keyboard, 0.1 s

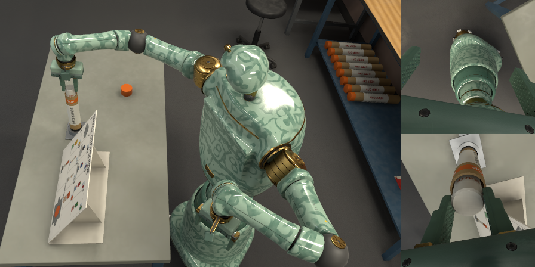R -353 1138 1142, 0 100 -1, 100 0 4, 36. L 198 1082 535, 0 100 0, -78 0 62, 110. Base. Camera 1409, 11 76 64, 99 -15 0

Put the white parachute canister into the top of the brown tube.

R> f5 z24
